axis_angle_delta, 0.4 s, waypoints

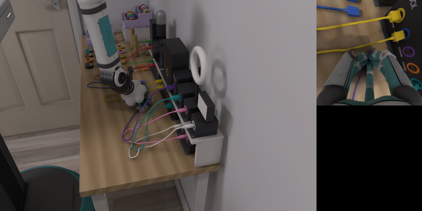R 604 13 15, 47 40 -79, 43 -88 -19, 9, tips 0 -13 144, 12 -4 144, 8 10 144, -5 10 143, -10 -6 143. Base. Camera 470 -896 682, 16 78 -60, 97 -22 -2

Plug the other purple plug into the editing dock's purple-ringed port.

position: -0.1 0.0 0.1; rotation: 0.64 -0.77 0.01 4.5; gripper: 0.5; thumb: 0.0 0.1 0.0; index: -0.1 0.1 -0.1; middle: -0.2 -0.1 -0.1; ring: -0.1 -0.3 0.0; little: 0.0 0.3 0.0
base: 0.0 0.0 0.0
